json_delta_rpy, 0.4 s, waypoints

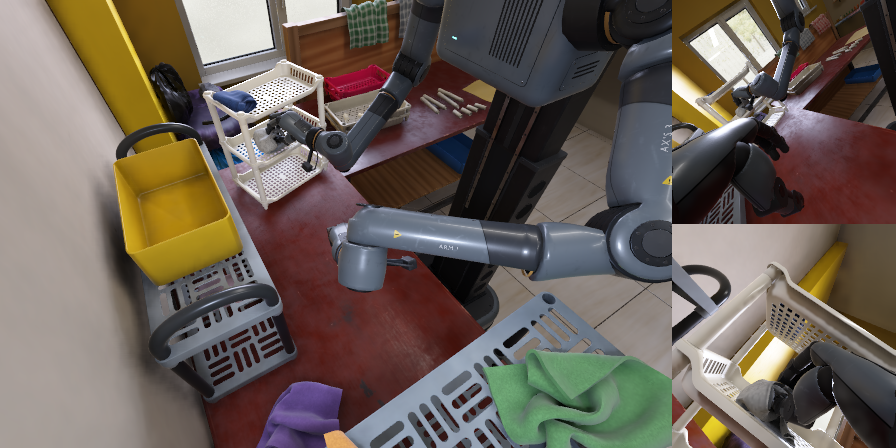R 450 -393 196, 38 -74 -56, 26 -50 83, 8, tips 15 34 123, 24 57 125, 6 59 124, -13 52 121. L 449 68 143, -6 -20 -98, 27 94 -21, 56, tips 17 -10 124, 27 -83 125, 6 -83 125, -16 -83 121. Base. Camera 666 444 743, -29 -59 -75, -88 47 -3

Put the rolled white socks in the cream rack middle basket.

{"right": {"position": {"x": 4.7, "y": 6.4, "z": -5.7}, "rotation": {"roll": 4.2, "pitch": 2.0, "yaw": 0.2}, "grip": 0.00, "thumb": {"thumb_x": 3.0, "thumb_y": 11.6, "thumb_z": -3.1}, "index": {"index_x": -1.0, "index_y": -8.7, "index_z": -3.0}, "middle": {"middle_x": 0.0, "middle_y": -3.8, "middle_z": -1.3}, "ring": {"ring_x": 0.0, "ring_y": -1.0, "ring_z": 0.0}}, "left": {"position": {"x": -0.1, "y": 0.0, "z": 0.0}, "thumb": {"thumb_x": 0.1, "thumb_y": -0.1, "thumb_z": 0.0}, "index": {"index_x": 0.2, "index_y": 0.0, "index_z": 0.0}, "middle": {"middle_x": 0.0, "middle_y": 0.2, "middle_z": 0.0}, "ring": {"ring_x": 0.2, "ring_y": -0.1, "ring_z": 0.4}}}
